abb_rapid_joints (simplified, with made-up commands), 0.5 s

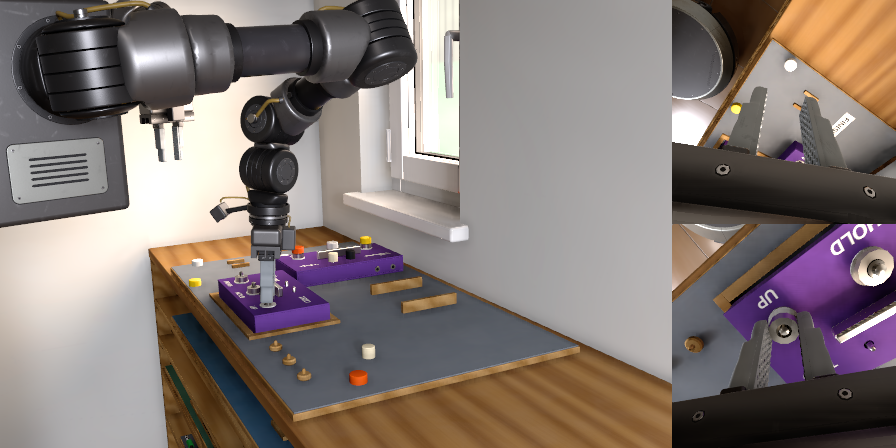R joints 96 13 -120 122 -60 -7 -128, 380 -110 70, -5 4 -100, 60 80 0, 24. L joints 130 51 -126 118 -75 19 70, 450 374 263, 0 0 -100, 99 14 0, 30. Torso joints 755. Base. Camera -218 -1070 420, 60 77 -21, 78 -62 -4
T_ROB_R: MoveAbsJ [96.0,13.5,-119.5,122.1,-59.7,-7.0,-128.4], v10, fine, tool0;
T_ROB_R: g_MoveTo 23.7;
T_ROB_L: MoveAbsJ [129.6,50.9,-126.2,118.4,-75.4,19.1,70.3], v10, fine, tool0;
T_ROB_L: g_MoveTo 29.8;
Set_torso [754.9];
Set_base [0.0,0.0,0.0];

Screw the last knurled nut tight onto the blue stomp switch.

T_ROB_R: MoveAbsJ [96.3,10.4,-120.2,123.0,-61.8,-9.7,-124.3], v30, fine, tool0;
T_ROB_R: g_MoveTo 0.2;
T_ROB_L: MoveAbsJ [129.6,51.1,-126.3,118.4,-75.4,19.1,70.1], v10, fine, tool0;
Set_base [-0.1,0.0,0.0];
